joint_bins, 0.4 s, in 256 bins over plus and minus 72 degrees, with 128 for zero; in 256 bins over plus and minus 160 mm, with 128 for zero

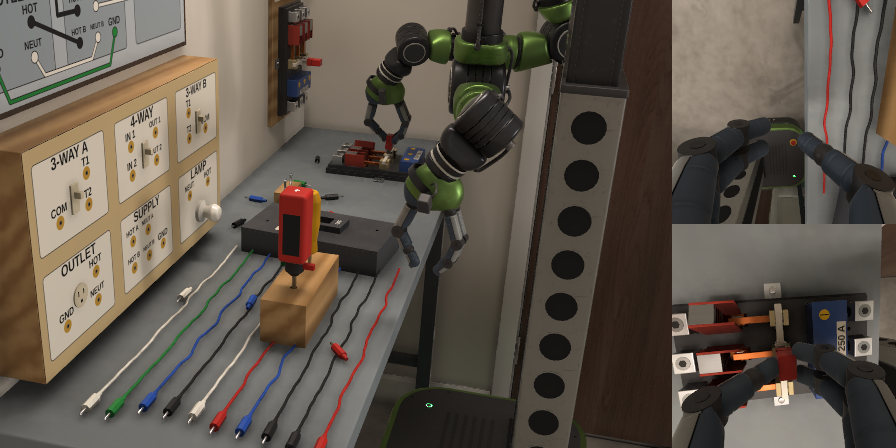R joints -19 -29 123 -20 -64 -163, 310 -200 936, -10 -19 -98, -99 -2 11, 9, tips 0 -11 142, 12 16 146, -12 14 145. L joints 98 -14 114 40 -106 82, 109 511 952, 0 6 -100, 99 -13 -1, 25, tips 0 21 146, 12 -20 147, -12 -21 147. Torso joints 782. Base. Camera -35 1703 1492, 22 -90 -38, -97 -25 4

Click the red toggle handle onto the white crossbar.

128 128 128 128 128 128 23 128 102 143 128 152 139 128 152 139 128 128 128 128 128 128 51 128 128 128 128 128 128 128 128 128 128 128 128 128
